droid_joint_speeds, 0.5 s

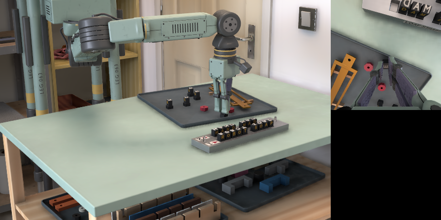R joints 15 107 -87 96 -72 91 57, 648 298 41, 0 0 -100, 42 -91 0, 12. Torso joints 529. Base. Camera 2009 -460 534, -88 37 -31, 39 92 -2

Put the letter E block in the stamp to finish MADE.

[-0.06, 0.08, 0.12, -0.22, 0.08, 0.17, -0.38, 0.93, 0.000, 0.000, 0.000, 0.000]
